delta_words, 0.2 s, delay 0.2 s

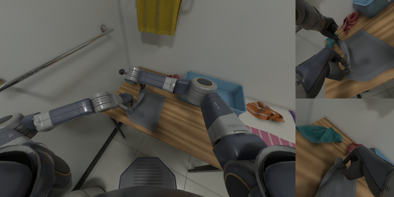R -26 506 502, 3 100 5, 42 -5 91, 0, tips 14 37 123, 16 57 124, 7 45 62, -10 43 56, -22 42 51. L -107 505 326, 2 100 5, -42 5 -91, 0, tips 15 -39 123, 16 -56 125, 7 -45 62, -10 -43 56, -22 -42 51. Base. Head 0 52. Camera 618, 0 79 61, 100 0 0

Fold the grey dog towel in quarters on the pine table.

R right 32 down 6 near 12 ccw 1t501505498i501495498m500500500r500500500l500500500 L right 33 down 7 near 13 ccw 1 open 1t501492497i501508497m500500500r499500500l501501501 B500500500
